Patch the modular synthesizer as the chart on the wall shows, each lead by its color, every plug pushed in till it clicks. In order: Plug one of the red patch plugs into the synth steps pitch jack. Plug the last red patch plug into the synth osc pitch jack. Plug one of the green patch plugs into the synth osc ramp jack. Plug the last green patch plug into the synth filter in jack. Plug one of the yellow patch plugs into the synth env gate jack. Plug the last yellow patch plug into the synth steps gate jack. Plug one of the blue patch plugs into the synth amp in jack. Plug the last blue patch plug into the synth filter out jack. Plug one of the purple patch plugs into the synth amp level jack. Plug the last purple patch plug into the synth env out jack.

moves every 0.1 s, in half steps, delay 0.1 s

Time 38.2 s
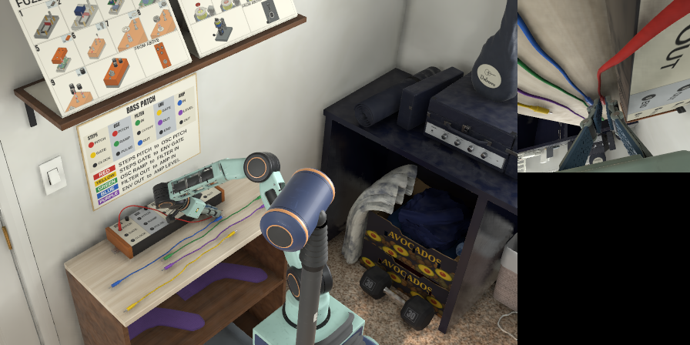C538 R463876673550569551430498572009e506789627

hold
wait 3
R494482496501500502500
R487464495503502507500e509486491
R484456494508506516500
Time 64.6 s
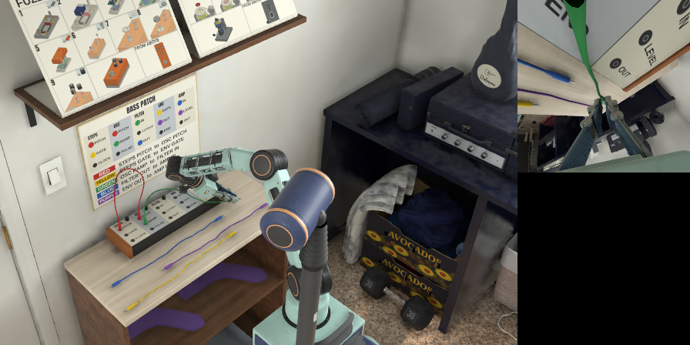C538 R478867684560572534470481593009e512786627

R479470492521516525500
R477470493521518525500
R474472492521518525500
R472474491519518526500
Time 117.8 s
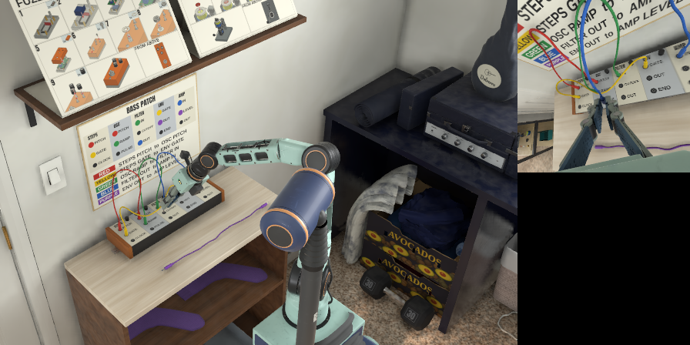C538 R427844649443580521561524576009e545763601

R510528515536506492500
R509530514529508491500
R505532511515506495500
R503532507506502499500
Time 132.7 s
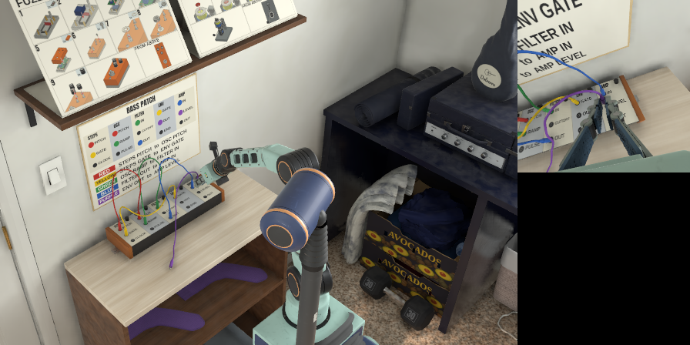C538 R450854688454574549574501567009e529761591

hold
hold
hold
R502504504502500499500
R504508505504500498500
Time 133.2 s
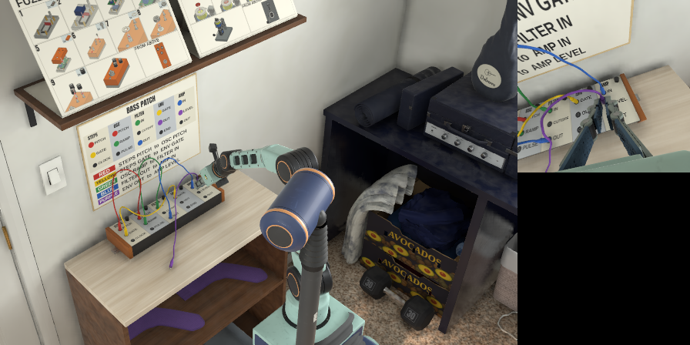C538 R450854687454574549574501567009e529761591

R503510501
R502508499
R500506500
R500508500
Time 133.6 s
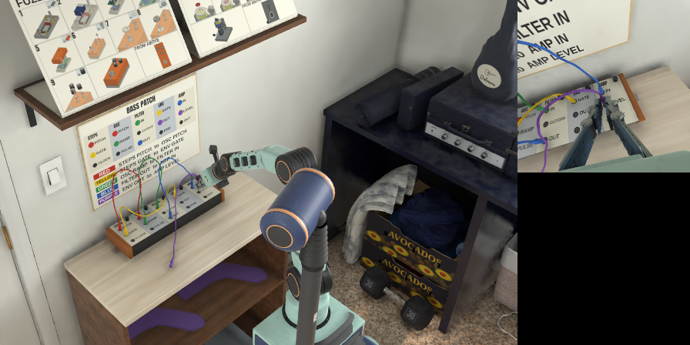C538 R451856688455574551574499567009e529761592

R500508500
R500510500
R500512500
R501514497499500498500
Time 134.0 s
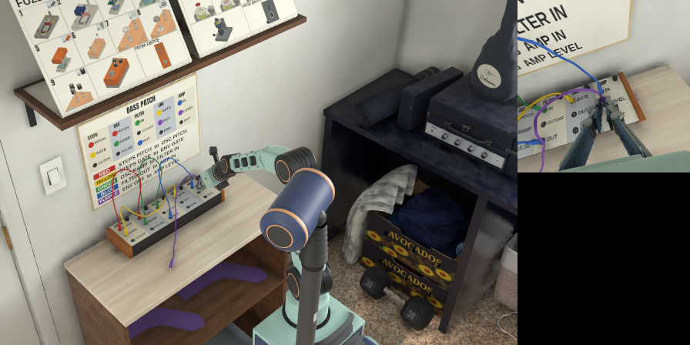C538 R451858688455574551574499567009e529761593

R501518497
R501522497496500497500
R501522497
R503524496494500496500
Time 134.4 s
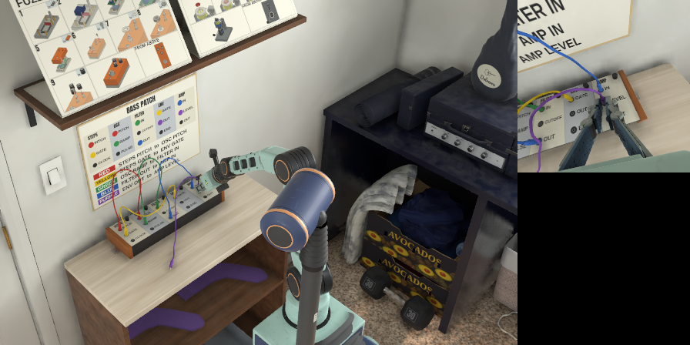C538 R451860688455573551574499567009e528762594

R503526496
R503528496493500495500
hold
hold
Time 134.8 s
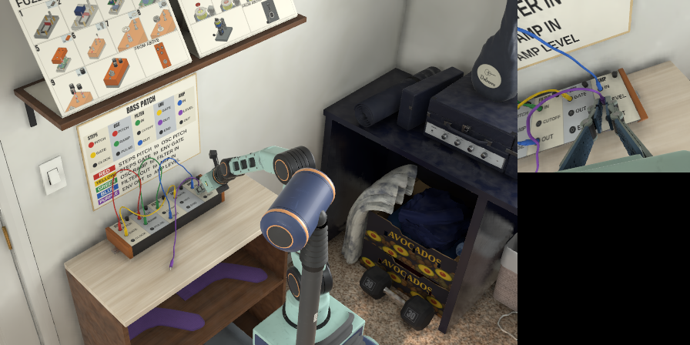C538 R451861688456574550574499567009e527762594

hold
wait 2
R501510497499500498500
R500502500500500500510
R500500500500500500508
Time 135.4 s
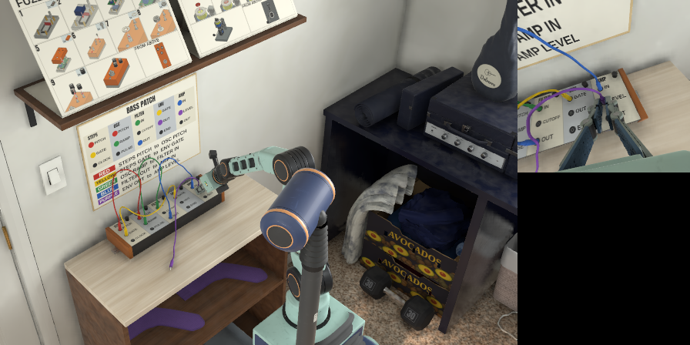C538 R451861688456574551575499567009e527762594

hold
hold
R502496499
R509484491
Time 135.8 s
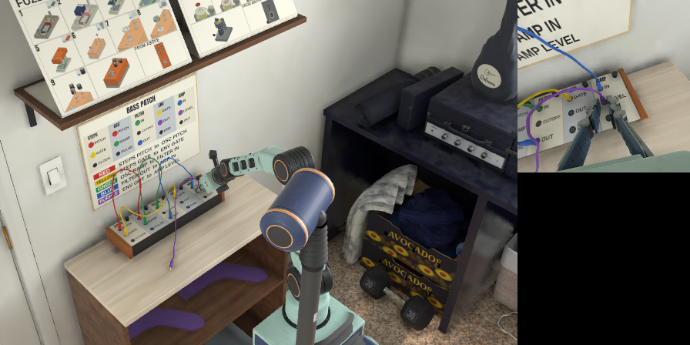C538 R451861688456574551575499567017e527762594

R520468477
R531450463497500504500
R537438456492504506500
R532444460483510510500
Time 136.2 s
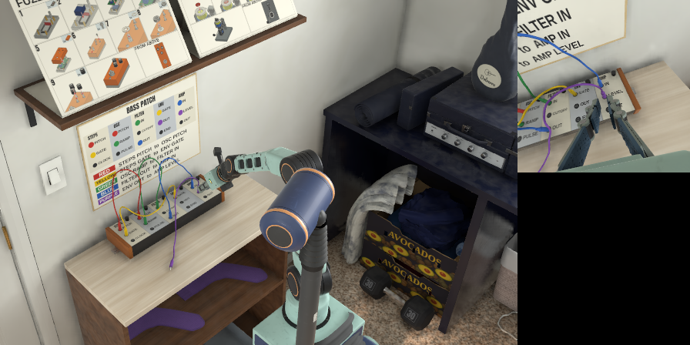C538 R456853682455574550575501566017e532759587

R519456466475514517503
R509468472471516518500
R505472473468516517500
R500478473468516516500
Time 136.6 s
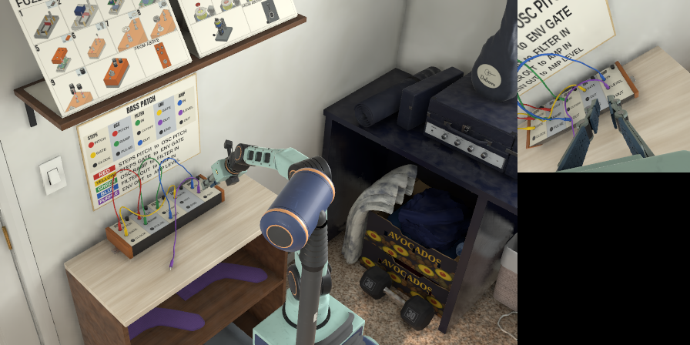C538 R460844675451577542580521556020e537757577

R499484474468516516500
R494490474468518513500
R489492472468518511500
R484496470467516509500
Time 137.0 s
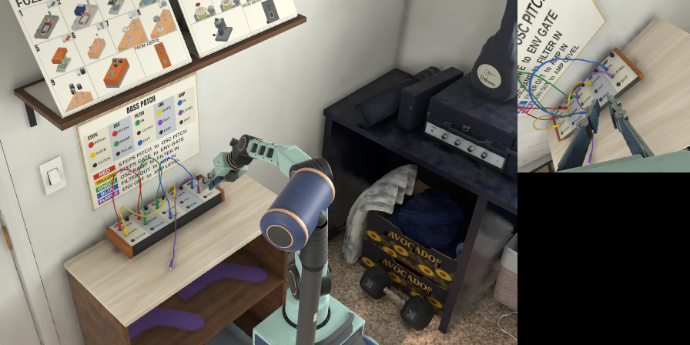C538 R459841669447580530583541538020e538757576

R482498467466516507500
R481498465468516507500
R479500461467516505500
R476500458464516504500
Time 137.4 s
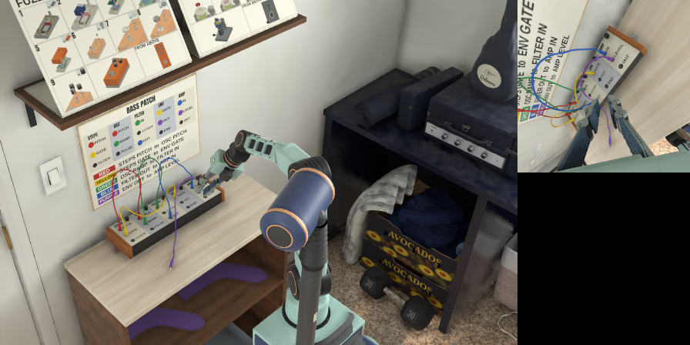C538 R456840662445582516584553516020e537757578

R475502457464514504500
R477504456463512502500
R476506454462510500500
R474510450463506498500
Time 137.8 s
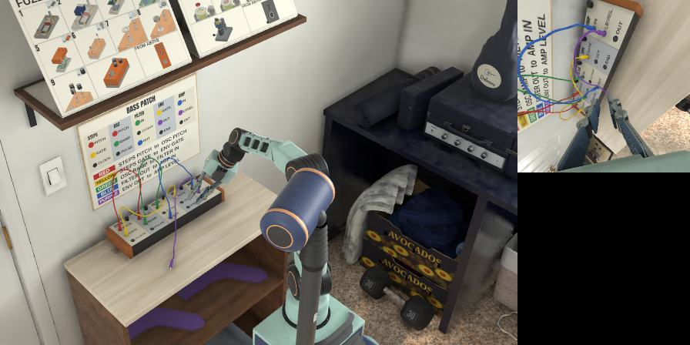C538 R450841651445583497583555489020e535758583

R473510449463504498500
R474514450463500496500
R473518453463496493500
R474522455464492490500
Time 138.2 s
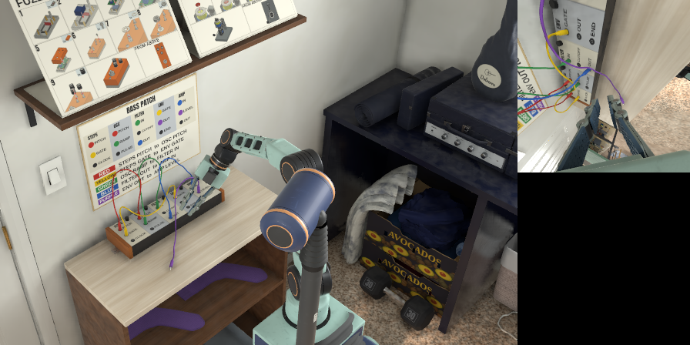C538 R444844640448581474585547474020e531761591

R476522454464490489500
R477526460464488486500
R478528464468486484500
R480530467472482483500
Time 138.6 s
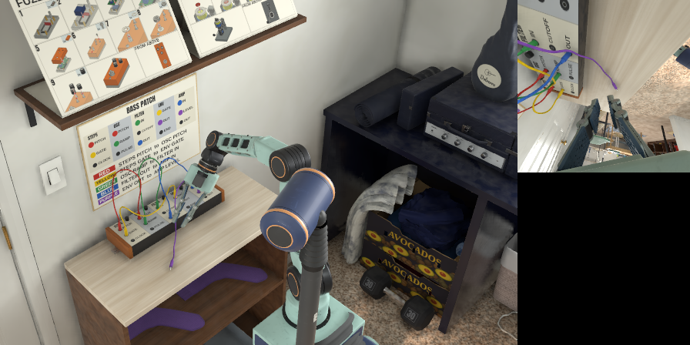C538 R439849632457577453590533472020e525765601

R482532471473480482500
R483534477474480479500
R483536479478480477500
R483542479483482477500
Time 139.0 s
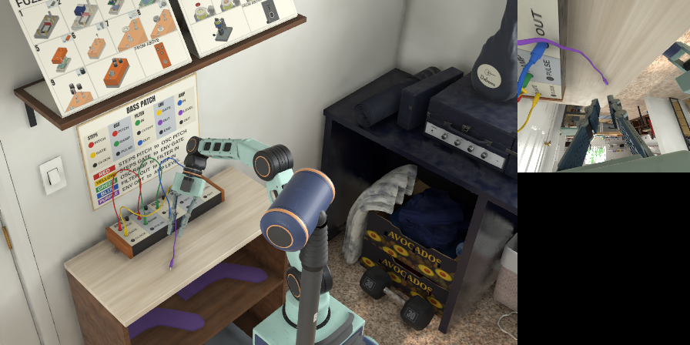C538 R435856626477571433597513481020e514776615

R488544479486484480500
R492542484492490488500
R497536488
R499522494
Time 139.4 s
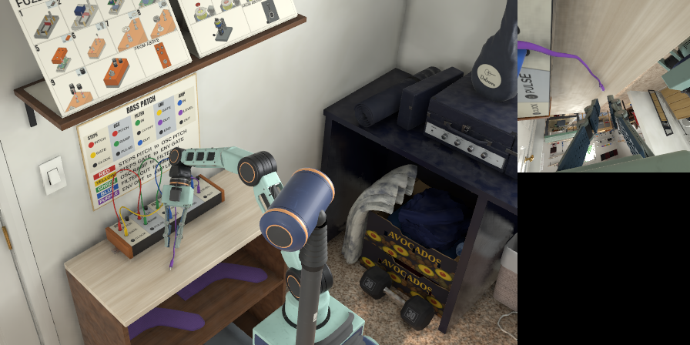C538 R433866622492566426600500490020e503787622

hold
hold
hold
hold
R498508481500498500497
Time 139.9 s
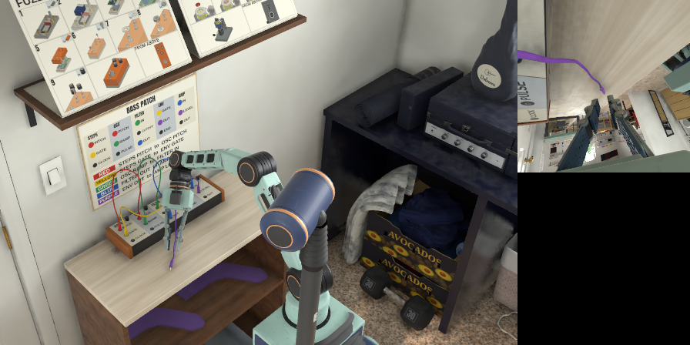C538 R433867621492567426599501490020e502788623

R497518466500496500500
R495528471500496500500
R498534486
R500534496
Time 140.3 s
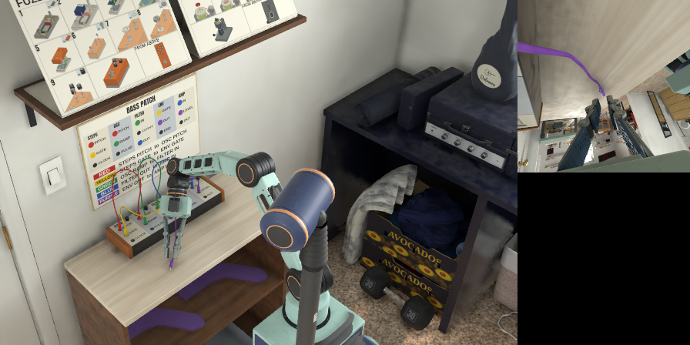C538 R432872616494567426600501492017e501787622

R501526497
R500514500
hold
hold
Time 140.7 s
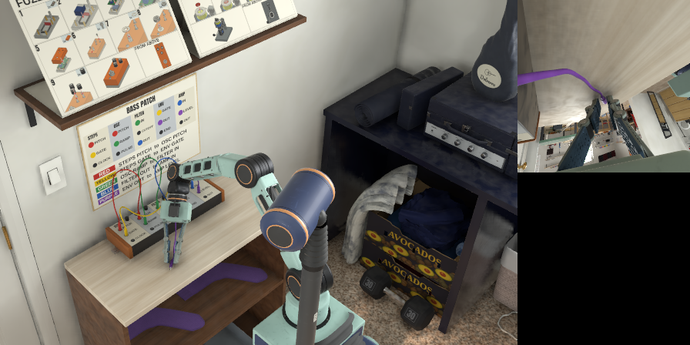C538 R432876616494566425600501492017e500789623

R500502500499500498491
R500502500499500498491
R500502500502500499483
hold
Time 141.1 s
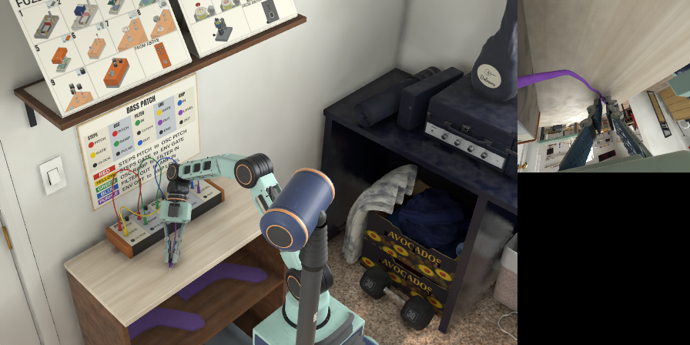C538 R432876616494566425600500492010e500790623

hold
hold
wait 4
R503482510501498502500
R504462518503498505500
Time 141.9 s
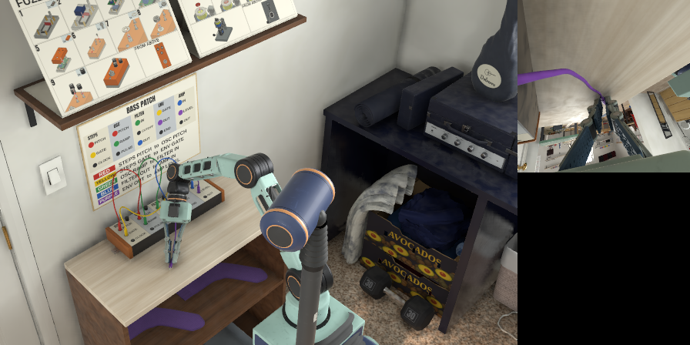C538 R432876616494567426600500492009e500789622

R505454524505494515500
R506458526508490525500
R507464528512488530500
R508466530514488533500
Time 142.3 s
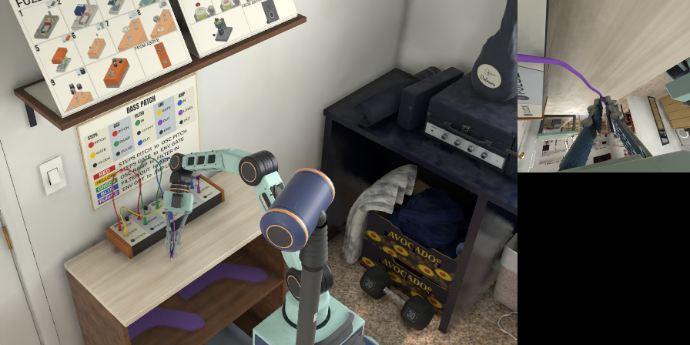C538 R433867621489569429599514498009e506784621

R508468530516488532500
R508470531516488530500
R509470533518486529500
R508470536520486528500
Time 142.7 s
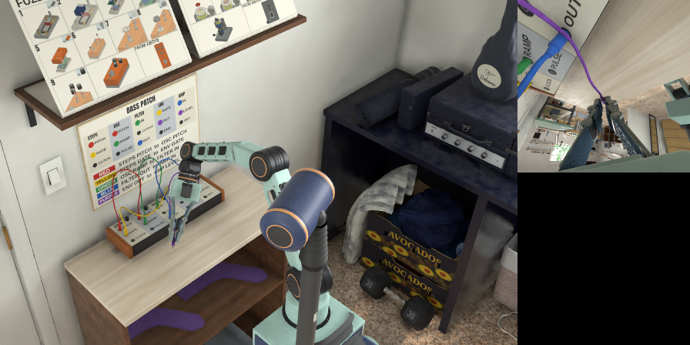C538 R435861627479573435594534509009e512779619

R510470540520486528500
R513472540522486527500
R514474542524484526500
R513472540525484525500
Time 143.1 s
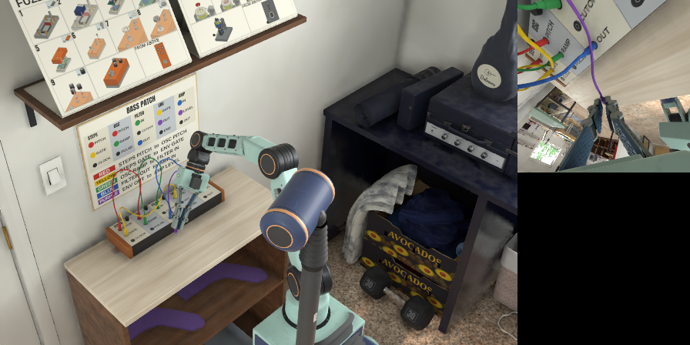C538 R437853637469578446581552527009e520773615

R512474543526486525500
R513476545526488523500
R512476548528488522500
R513478545529488519500
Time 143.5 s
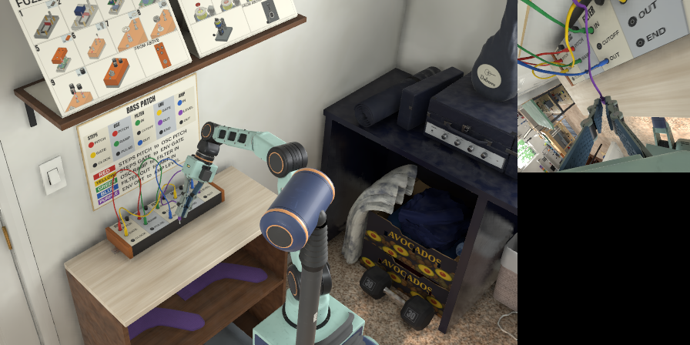C538 R440848645461581456569557544009e524770612

R514480547532490520500
R512482548532492520500
R509486547533494518500
R506490546534498515500
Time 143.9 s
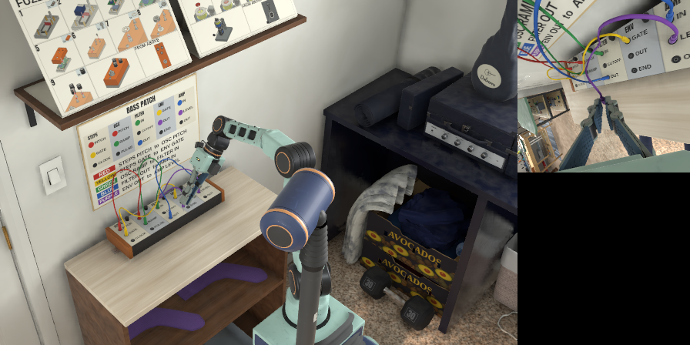C538 R443844655451583472556554563009e530767607

R505494542535502512500
R502498537536506511500
R498502532537508509500
R494504529536512505500
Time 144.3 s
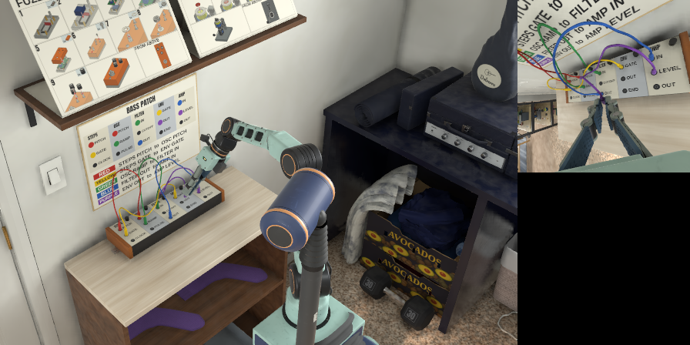C538 R444842665443582494552541575009e533763600

R490510525535516503500
R487514519536518501500
R486518513535520494500
R485522511531520492500
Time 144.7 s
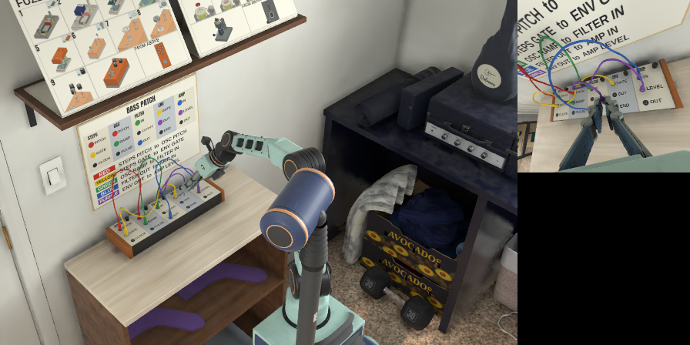C538 R442844670442578521559522578009e534760590

R485528511529520491500
R484530512525516492500
R484534508
R489536505504504498500
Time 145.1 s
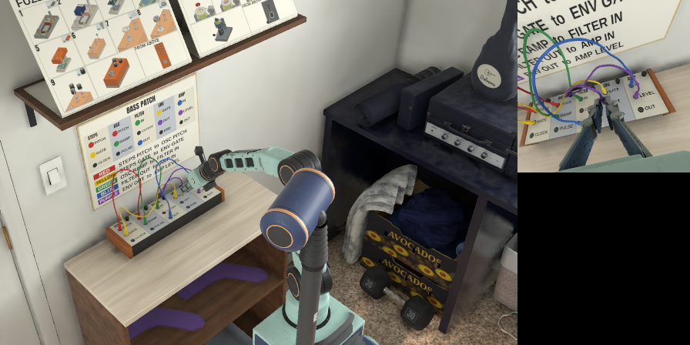C538 R438849672450574545569503572009e530759586

R498524505
hold
hold
hold
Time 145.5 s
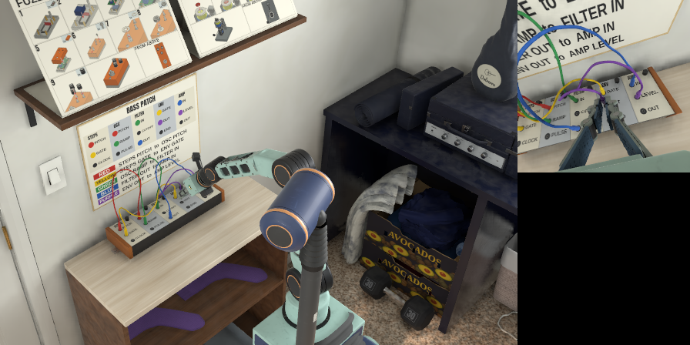C538 R437854673451574547570501571009e527760588

hold
R500506500501500502500
R500514500502500504500
R500514500
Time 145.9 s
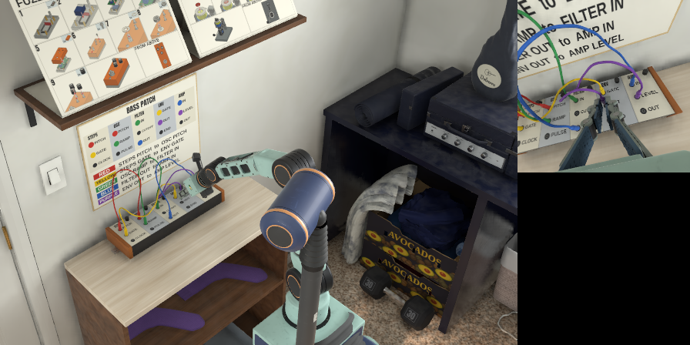C538 R437855673451573547570501571009e527760588

R502508499
R502508499
R500510500
R500512500
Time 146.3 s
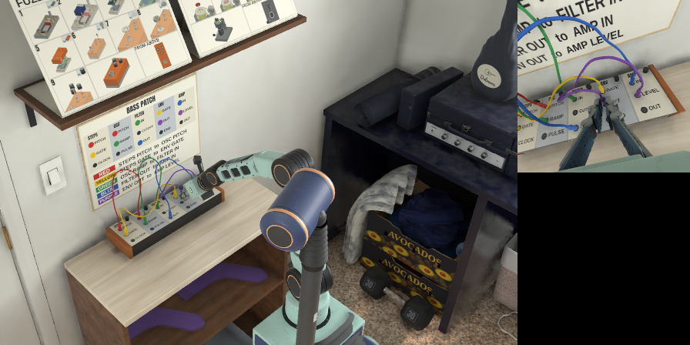C538 R437857673450573547570502571009e527760588

R500514500499500498500
R502518499
R502520499498500496500
R502520499496500497500
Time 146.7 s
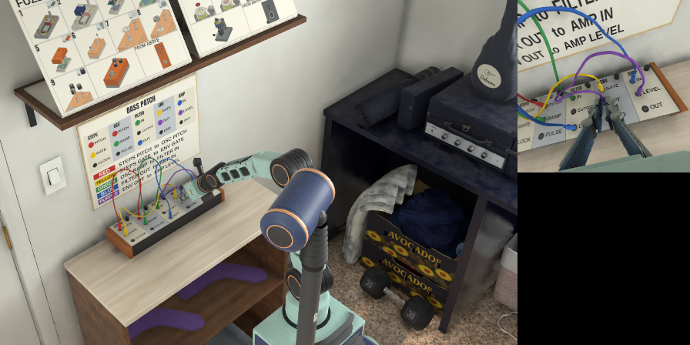C538 R437859673450573548570501571009e526761589

R504524498496500495500
R504526498495500494500
R504528498
hold
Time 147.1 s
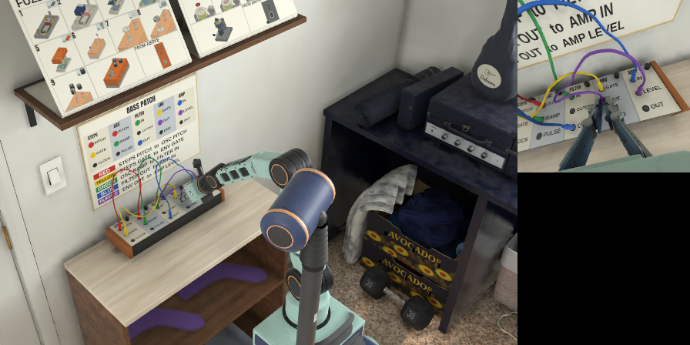C538 R437861673451573547570501571009e525761590

hold
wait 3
R502510499497500499500
R500502500500500500510
R500500500500500500508
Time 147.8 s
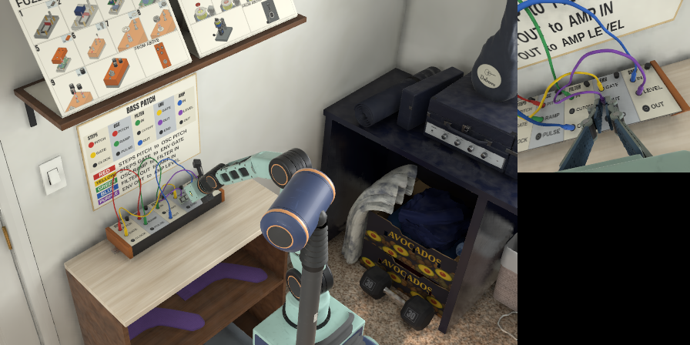C538 R437861673450573547570502571009e525761590

hold
hold
R502496499
R511484490
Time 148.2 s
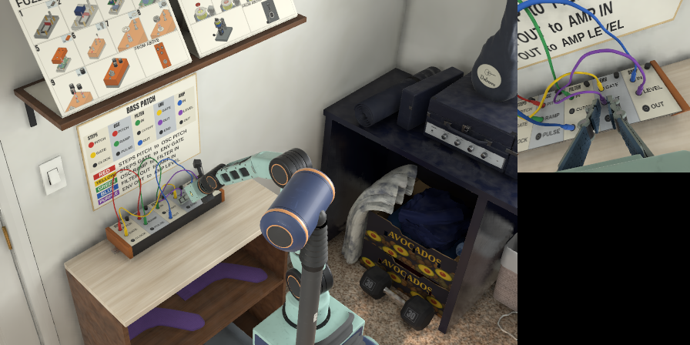C538 R437861673450573547570502571017e525761590

R521468479
R530446470
R531436467
R523458478500500500500
